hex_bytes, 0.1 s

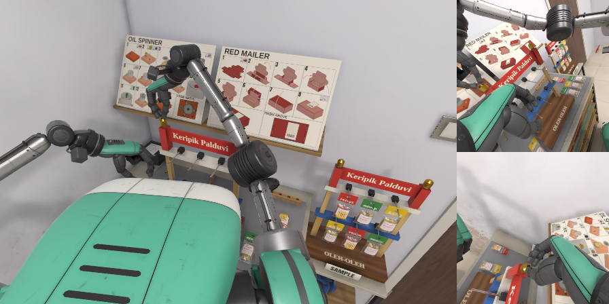R -205 353 683, -1 100 0, -85 -1 52, 6, tips 15 36 124, 23 58 126, 6 58 125, -10 40 66, -21 39 59. L -234 456 505, 24 97 0, -80 20 -57, 26, tips 15 -27 124, 23 -67 126, 7 -67 126, -10 -40 66, -21 -39 59. Base. Camera 841, 2 59 81, 100 -3 0

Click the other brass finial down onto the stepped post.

807802829800800800EDA800800800800800800800800800800800800800800800800800800800800800BB8800800800800800800800800800800800800800800800800800800
